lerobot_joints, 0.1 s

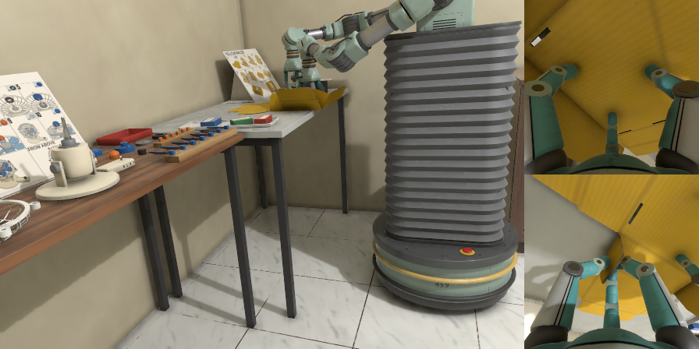R joints 77 21 -79 49 111 -103 -28, 645 -207 817, 0 4 -100, 4 100 4, 0, tips 0 -10 146, 6 4 146, -6 4 146. L joints 57 -8 -54 62 89 -131 -82, 532 -68 777, -1 0 -100, 100 -5 -1, 106, tips 0 60 147, 53 -31 146, -54 -29 147. Torso joints 325. Base. Camera 65 1673 1029, 37 -88 -30, -93 -36 -10
{"right_j1.pos": 77.2, "right_j2.pos": 20.9, "right_j3.pos": -79.3, "right_j4.pos": 49.4, "right_j5.pos": 111.2, "right_j6.pos": -103.4, "right_j7.pos": -27.6, "right_grip.pos": 0, "right_thumb_x.pos": 0.0, "right_thumb_y.pos": -10.3, "right_thumb_z.pos": 146.1, "right_index_x.pos": 5.8, "right_index_y.pos": 3.8, "right_index_z.pos": 145.7, "right_middle_x.pos": -5.6, "right_middle_y.pos": 3.7, "right_middle_z.pos": 145.6, "left_j1.pos": 57.0, "left_j2.pos": -8.3, "left_j3.pos": -53.9, "left_j4.pos": 62.2, "left_j5.pos": 88.6, "left_j6.pos": -131.1, "left_j7.pos": -82.0, "left_grip.pos": 74, "left_thumb_x.pos": 0.0, "left_thumb_y.pos": 60.3, "left_thumb_z.pos": 146.8, "left_index_x.pos": 52.9, "left_index_y.pos": -30.7, "left_index_z.pos": 146.4, "left_middle_x.pos": -53.7, "left_middle_y.pos": -29.2, "left_middle_z.pos": 146.7, "t1.pos": 325.2, "forward.pos": 0.0, "left.pos": 0.0, "turn_left.pos": 0.0}

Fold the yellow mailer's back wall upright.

{"right_j1.pos": 77.1, "right_j2.pos": 23.6, "right_j3.pos": -79.5, "right_j4.pos": 55.6, "right_j5.pos": 110.7, "right_j6.pos": -102.9, "right_j7.pos": -25.0, "right_grip.pos": 0, "right_thumb_x.pos": 0.0, "right_thumb_y.pos": 1.7, "right_thumb_z.pos": 139.8, "right_index_x.pos": -8.6, "right_index_y.pos": -4.8, "right_index_z.pos": 135.8, "right_middle_x.pos": 9.3, "right_middle_y.pos": -4.9, "right_middle_z.pos": 135.2, "left_j1.pos": 55.7, "left_j2.pos": -8.1, "left_j3.pos": -54.3, "left_j4.pos": 61.9, "left_j5.pos": 85.9, "left_j6.pos": -128.8, "left_j7.pos": -83.6, "left_grip.pos": 74, "left_thumb_x.pos": 0.0, "left_thumb_y.pos": 61.9, "left_thumb_z.pos": 146.9, "left_index_x.pos": 49.8, "left_index_y.pos": -26.3, "left_index_z.pos": 147.5, "left_middle_x.pos": -56.3, "left_middle_y.pos": -27.2, "left_middle_z.pos": 147.6, "t1.pos": 324.8, "forward.pos": 0.0, "left.pos": 0.0, "turn_left.pos": 0.0}
